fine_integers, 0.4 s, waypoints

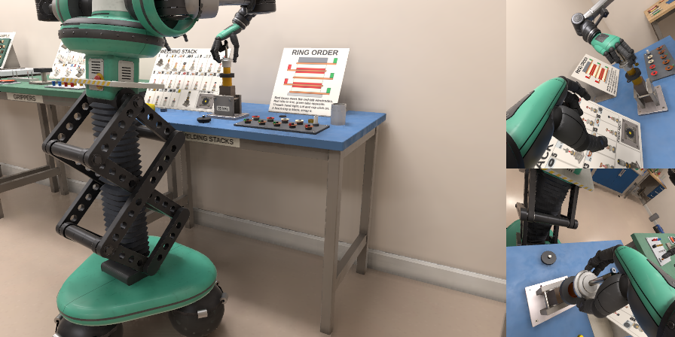R 469 -46 979, 0 -1 -100, -79 61 0, 46, tips 15 15 125, 24 76 126, 6 77 125, -10 41 57, -22 41 51. L 455 216 1040, 21 -37 -91, -46 78 -43, 47, tips 15 -4 125, 15 -90 125, 7 -43 74, -10 -40 66, -22 -39 60. Base. Camera -790 -1147 1049, 76 58 -30, 61 -79 -1
46930,-4589,97899,13824,-28170,72,4621,1460,1523,12453,2442,7608,12557,584,7680,12542,-1000,4109,5693,-2165,4120,5149,45475,21613,103980,-7710,28660,-6432,4749,1500,-387,12452,1492,-8964,12514,652,-4309,7380,-1006,-4029,6590,-2167,-3912,5971,0,0,0

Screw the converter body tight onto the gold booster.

47061,-4485,97852,706,-31428,39,3248,1727,4598,11743,2272,6130,12265,581,6255,12147,-1018,4314,5570,-2126,4100,5167,45454,21732,103969,-7711,28662,-6427,4781,1513,-357,12447,1493,-8977,12514,653,-4307,7366,-1008,-4039,6598,-2095,-3896,5917,7,52,2
